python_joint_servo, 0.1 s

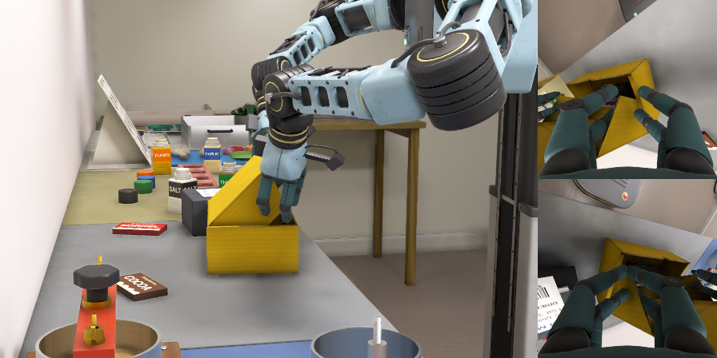R joints 81 69 -109 127 86 -44 -56, 359 -137 121, 5 49 -87, -34 83 45, 0, tips 19 -5 128, 19 6 127, -19 11 132, -19 -5 129. L joints 40 60 -65 127 72 -60 -51, 359 97 119, 5 -50 -87, 34 82 -46, 25, tips 19 21 131, 19 -20 131, -19 -19 131, -19 18 131. Torso joints 764. Base. Camera 450 1366 385, -6 -98 -17, -100 6 0
right.servo_j([1.416, 1.209, -1.907, 2.217, 1.498, -0.761, -0.982])
right.gripper.move(0.000)
right.move_thumb(0.019, -0.005, 0.128)
right.move_index(0.019, 0.006, 0.127)
right.move_middle(-0.019, 0.011, 0.132)
right.move_ring(-0.019, -0.005, 0.129)
left.servo_j([0.689, 1.050, -1.132, 2.208, 1.263, -1.050, -0.893])
left.gripper.move(0.025)
left.move_thumb(0.019, 0.021, 0.131)
left.move_index(0.019, -0.020, 0.131)
left.move_middle(-0.019, -0.019, 0.131)
left.move_ring(-0.019, 0.018, 0.131)
torso.move(0.764)
base.move(0.000, 0.000, 0.000)

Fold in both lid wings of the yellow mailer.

right.servo_j([1.413, 1.207, -1.907, 2.208, 1.511, -0.757, -0.998])
right.move_thumb(0.019, -0.007, 0.129)
right.move_index(0.019, 0.009, 0.129)
right.move_middle(-0.019, 0.003, 0.129)
right.move_ring(-0.019, -0.004, 0.129)
left.servo_j([0.690, 1.050, -1.131, 2.207, 1.266, -1.050, -0.895])
left.gripper.move(0.028)
left.move_thumb(0.019, 0.023, 0.131)
left.move_index(0.019, -0.022, 0.131)
left.move_middle(-0.019, -0.023, 0.130)
left.move_ring(-0.019, 0.021, 0.131)
